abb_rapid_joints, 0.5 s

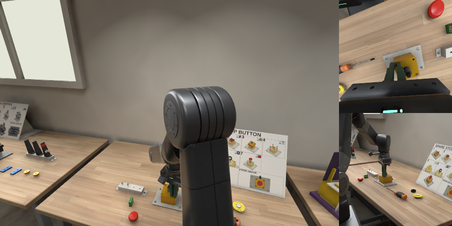R joints -45 27 98 0 55 47, 401 251 69, 0 0 -100, 3 100 0, 7. Torso joints 416. Base. Camera -85 42 639, 85 40 -34, 43 -90 0
MoveAbsJ [-45.1,27.2,98.0,0.1,54.9,47.0], vmax, fine, tool0;
g_MoveTo 7.4;
Set_torso [415.7];
Set_base [0.0,0.0,0.0];

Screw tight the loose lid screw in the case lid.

MoveAbsJ [-45.1,27.1,98.1,0.0,54.8,115.0], vmax, fine, tool0;
g_MoveTo 0.0;
Set_base [0.1,0.1,0.0];
